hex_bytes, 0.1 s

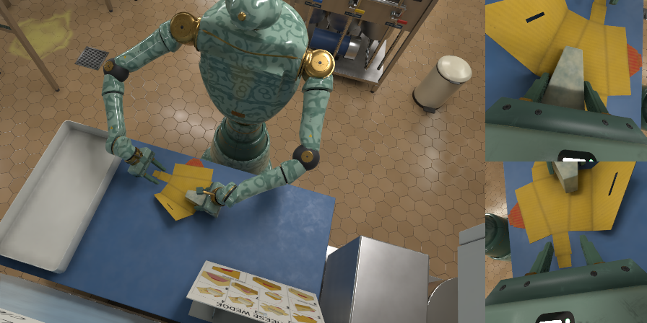R -251 1259 540, 61 76 -22, -33 -1 -94, 52. L -77 1268 444, -54 82 19, 33 0 94, 65. Base. Camera 1292, 6 90 44, 100 -7 0

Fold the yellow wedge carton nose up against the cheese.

7CF7FD83480080080087B8008008008008008007B5800800800
